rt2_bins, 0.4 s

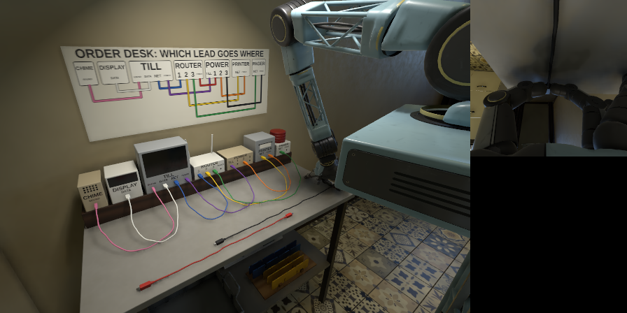R 413 -421 809, -4 -50 -87, 99 -14 4, 4, tips 0 -15 158, 30 128 153, 0 12 161, -30 123 159. Base. Camera 67 530 1366, 68 -62 -40, -68 -73 -2

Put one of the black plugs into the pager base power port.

0 129 128 137 128 128 128 255 128 128 128 128 127 128 128 128 128 128 128 128 128 128 128
